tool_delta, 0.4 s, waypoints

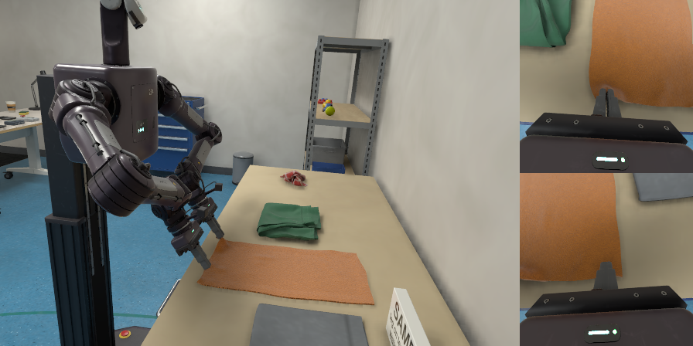R -122 567 911, 56 83 -7, -13 0 -99, 0. L -102 566 1103, 56 83 -8, -14 0 -99, 2. Base. Camera 1417, 2 29 96, 100 -6 0

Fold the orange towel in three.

R501499501500500500501 L501500501500500500502 B500500500
